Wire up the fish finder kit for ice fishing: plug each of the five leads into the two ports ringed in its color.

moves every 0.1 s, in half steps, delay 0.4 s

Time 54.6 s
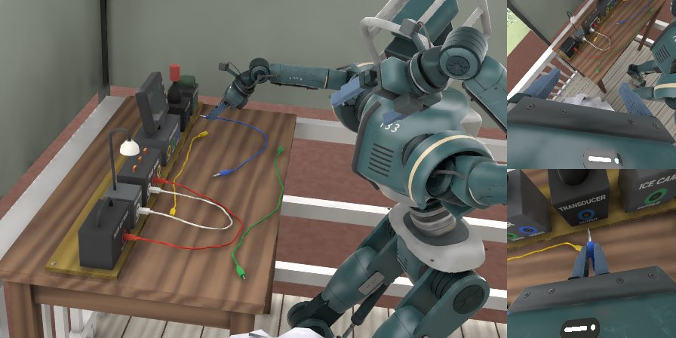C528 R477724749437577507511500599011e587683744 L551616527446567550584540537110e636630495

R498500501
R490500503
R483498504
R478498505
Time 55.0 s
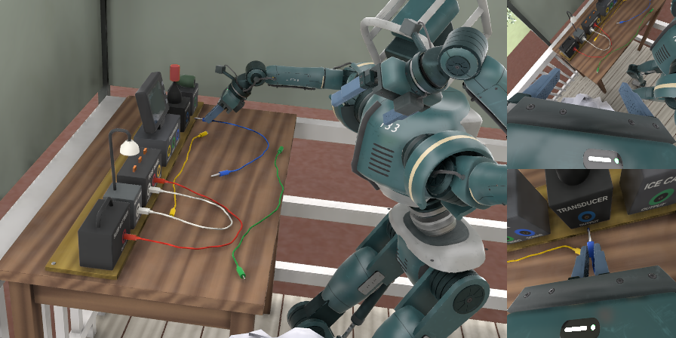C528 R476724750436577507511500599011e586683744 L551616527446567550584540537110e636630495

R475498505
R477498503
R481500502
R488500502
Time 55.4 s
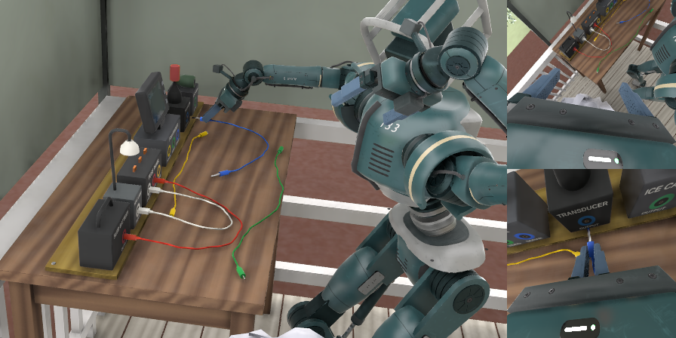C528 R473724750437577507511500599011e583681745 L551616527446567550584540537110e636630495

hold
hold
R488500502
R478502502
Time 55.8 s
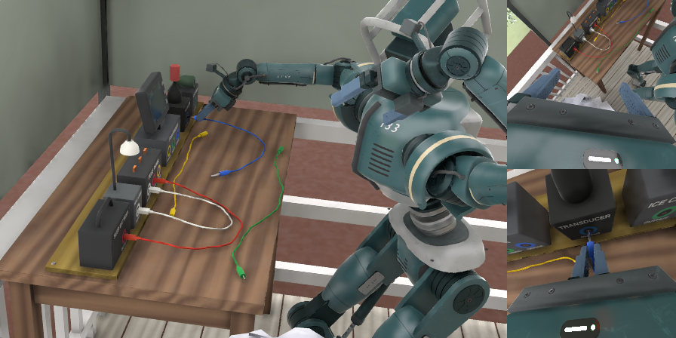C528 R469724751437577507511500599011e579679745 L551616527446567550584540537110e636630495

R473502501e472494500
R474502503
R480502504
R488502502501502502500
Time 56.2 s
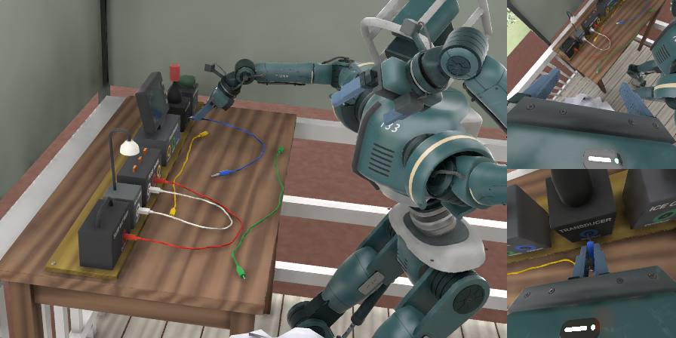C528 R466724751437577507511500599011e576678746 L551616527446567550584540537110e636630495

hold
hold
R486504501
R478504502
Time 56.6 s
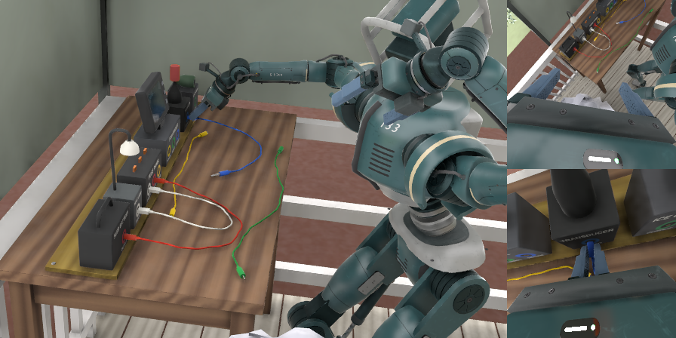C528 R464724751437577507511500599011e573677746 L551616527446567551584540537110e636630495

R473506501
R466506502
R466508502
R468506502
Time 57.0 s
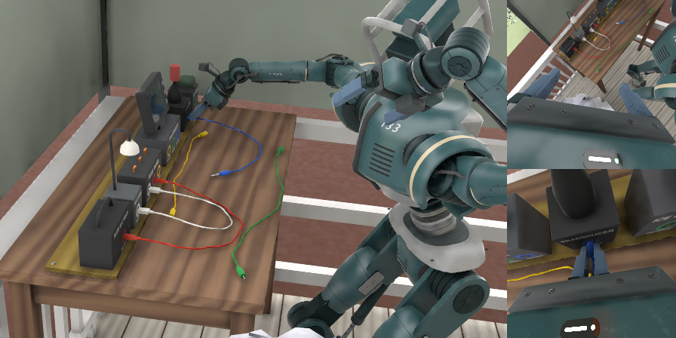C528 R464724751438578507512500599011e572676746 L552616527446567551584540537110e636630495

R483504501e498492501
R496502501e514498501
R498500501e511500501
hold
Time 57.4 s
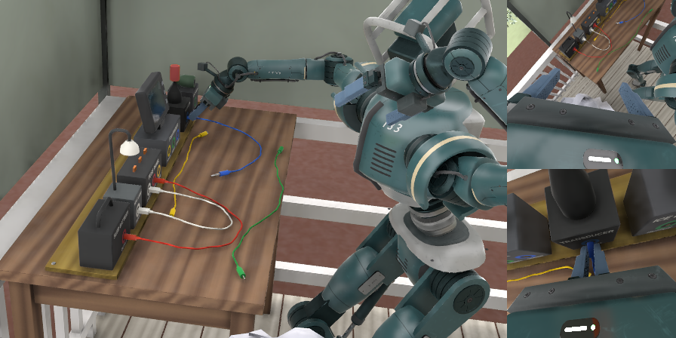C528 R464724751439579507512500599011e571676746 L552616527446567551584540537110e636630495

hold
hold
R497500500501498502513
hold
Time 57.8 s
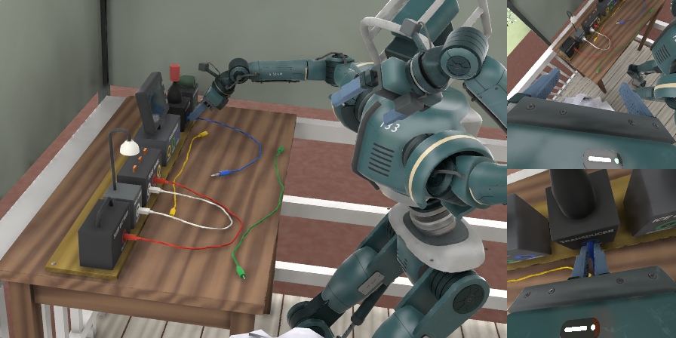C528 R464724751437577508512500599011e573675746 L551616527446567550584540537110e636630495

R500502500
hold
hold
hold
hold
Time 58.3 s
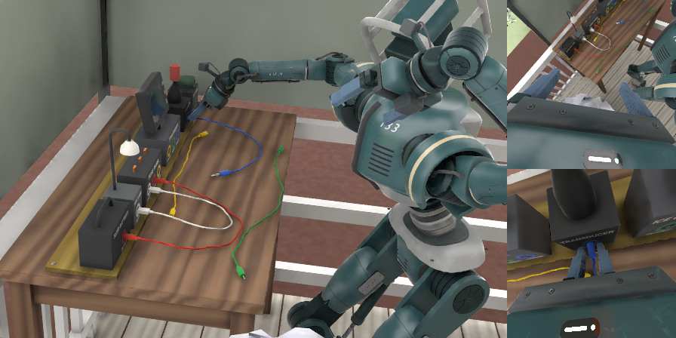C528 R463724752437577508511500599024e573675746 L551616527446567550584540537110e636630495

hold
R510484500
R519466495
R533454473500490500500
R546454449500480500500
R552470424498470501500e549528494
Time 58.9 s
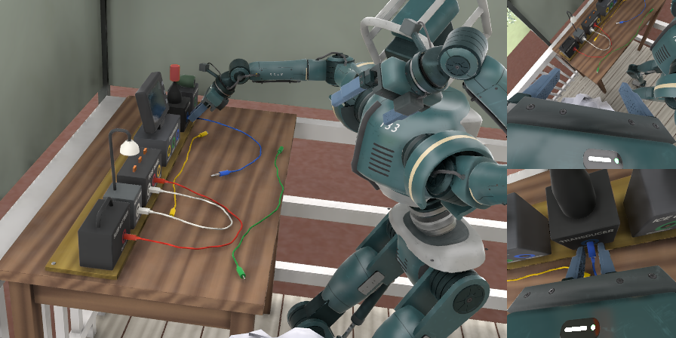C528 R464724752437577508511500599024e574676746 L551616527446567550584540537110e636630495

R551490404498460501500e545528492
R551498394500456500500e538518492
R552500393500456500500e533510493
R554502392499454498500e529510494
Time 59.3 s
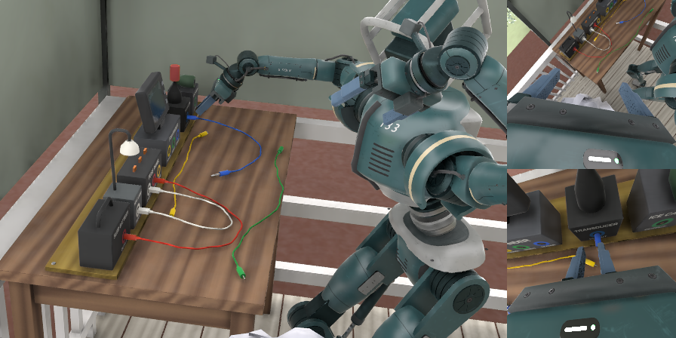C528 R472715744436577501501500600024e583680745 L551616527446567550584540537110e636630495

R555502393499454498500e523510494
R555502393500456500500e519506495
R553504395498456501500e513504497
R551514401497458500500e506502498
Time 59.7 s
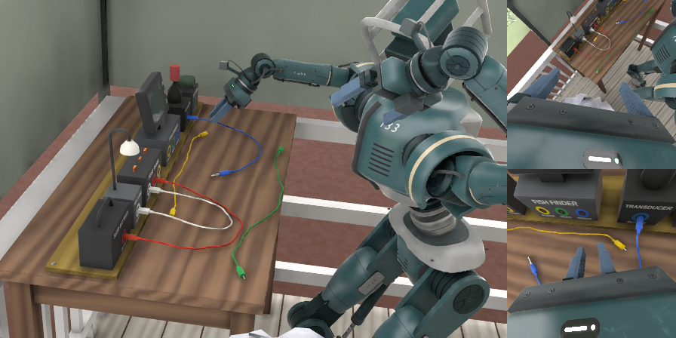C528 R484714721439577481470500595024e591683744 L551616527446567550584540537110e636630495

R544522415499464498500
R528530446500476500500
R512534477e502504499
R502522493
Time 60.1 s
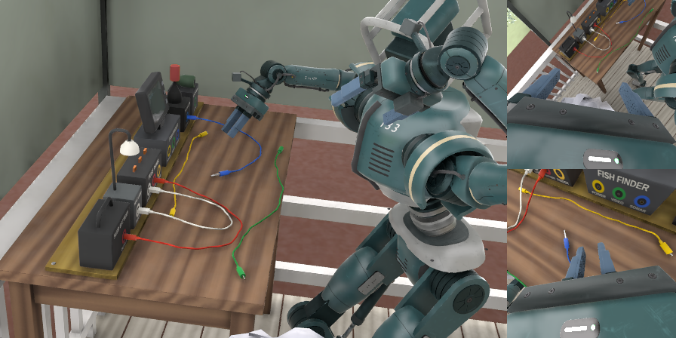C528 R495715698448577462440500580024e594684743 L551616527446567550584540537110e636630495

R499508498
hold
hold
R491506492500500500503
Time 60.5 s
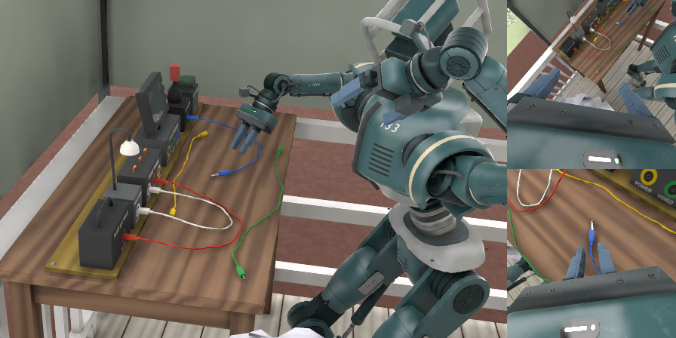C528 R501721688455577455429500571024e594684743 L551616527446567550584540537110e636630495

R479514481500502500500
R468524470500506500500
R465534467500508500500
R473540476e446466510
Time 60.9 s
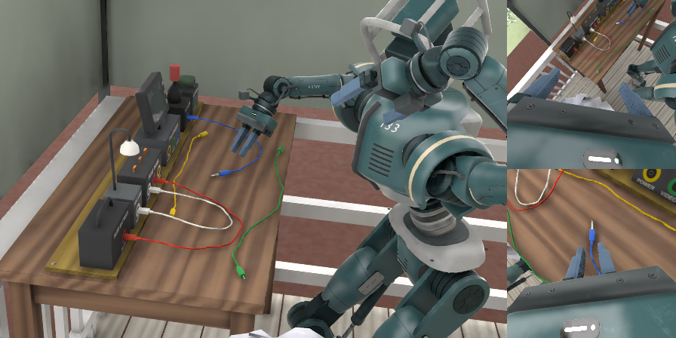C528 R500722688454577455429500571027e593683743 L551616527446567550584540537110e636630495

R484540487e462468508
R495532494e478476505
R499522498e487482503
R501512502
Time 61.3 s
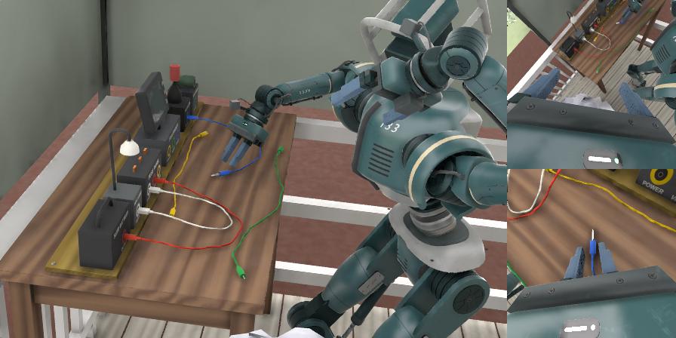C528 R493729681453577457432500574027e582678746 L551616527446567550584540537110e636630495

hold
hold
R500502500500502497473
R500500500
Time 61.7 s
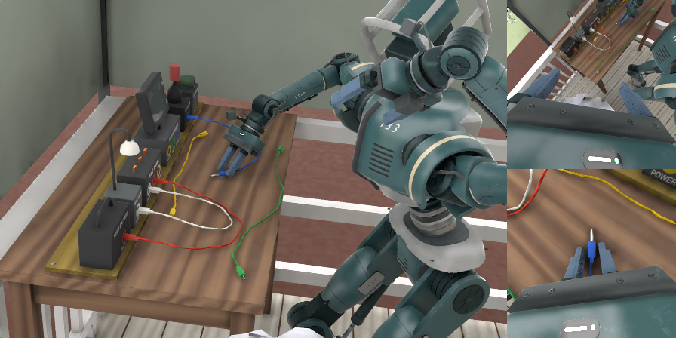C528 R492734681452576456432500573027e578674746 L551616527446567550584540537110e636630495

Re496492501
hold
hold
hold
hold
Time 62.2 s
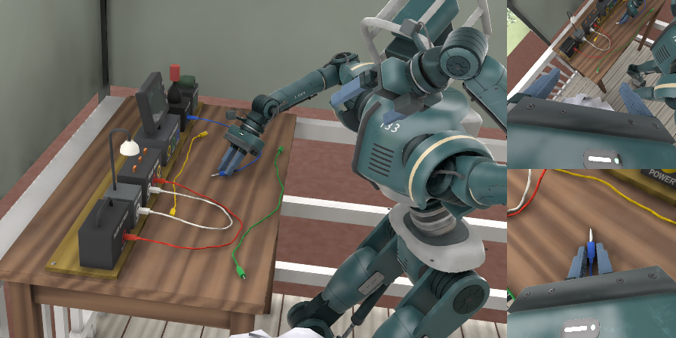C528 R492734681453577457433500574012e578673746 L551616527446567550584540537110e636630495

hold
R500482500
R498462504500502500500
R492448522500516500500
R484444541500530500500
R478456559500542500500e530516499
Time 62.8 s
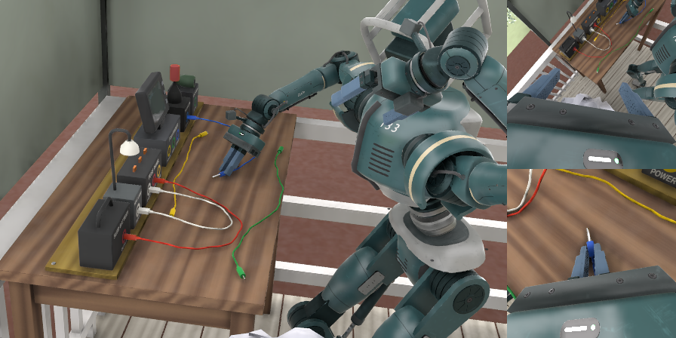C528 R492734681453577457433500574011e578673746 L551616527446567550584540537110e636630495

R476472569500548500500
R476480571500550500500
R476484571500550500500
R473490571500550500500e493510498
